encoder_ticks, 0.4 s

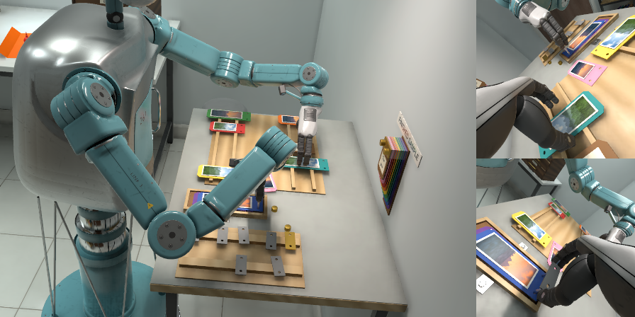R joints 49 28 -34 106 77 -92 -39, 447 -103 64, 0 2 -100, -2 100 2, 55, tips 15 12 124, 21 82 125, 4 82 125. L joints 65 19 -42 69 78 -86 -57, 565 102 43, 0 -1 -100, -1 100 -1, 65, tips 15 -7 125, 21 -87 125, 4 -87 125. Torso joints 271. Base. Camera 390 -1080 808, 0 83 -56, 100 5 7
2606,2369,1664,3253,2922,1001,1604,55,15,12,124,21,82,125,4,82,125,2789,2268,1571,2829,2935,1072,1398,65,15,-7,125,21,-87,125,4,-87,125,271,0,0,2048

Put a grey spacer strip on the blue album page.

2602,2370,1664,3253,2919,1005,1600,40,15,15,124,21,80,125,4,80,125,2789,2269,1571,2831,2934,1072,1400,65,15,-6,124,21,-86,125,4,-87,125,271,0,0,2048
